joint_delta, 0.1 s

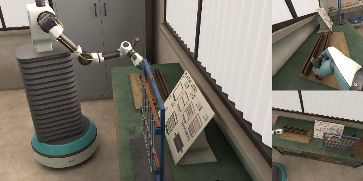R joints 35 2 62 -54 -68 134, 645 -382 857, 72 -23 -65, -30 -96 2, 10, tips 15 28 124, 15 64 126, 6 43 73, -10 41 65, -21 39 58. Torso joints 315. Base. Camera -110 -2024 1681, 32 81 -49, 92 -38 -3

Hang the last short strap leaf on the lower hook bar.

R500500500500500500490t500504499i501495499m500500496r500500496l500500498
